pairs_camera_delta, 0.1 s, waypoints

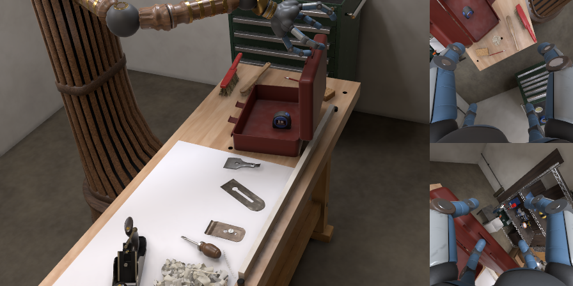R 357 -371 1764, 89 41 20, -11 61 -78, 134, tips 0 -77 179, 77 0 179, 0 77 179, -72 0 179. L 288 -707 1989, 9 80 59, -98 -3 18, 195, tips 0 110 179, 110 0 179, 0 -110 179, -110 0 179. Camera 1215, -9 -79 -61

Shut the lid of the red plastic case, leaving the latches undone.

R: position x=-63 y=-3 z=+17 rotation rx=-0.1 ry=+1.3 rz=-1.7 grip=+1 thumb thumb_x=+0 thumb_y=+0 thumb_z=+0 index index_x=+0 index_y=+0 index_z=+0 middle middle_x=+0 middle_y=+0 middle_z=+0 ring ring_x=-21 ring_y=-1 ring_z=-2 | L: position x=+0 y=+1 z=+0
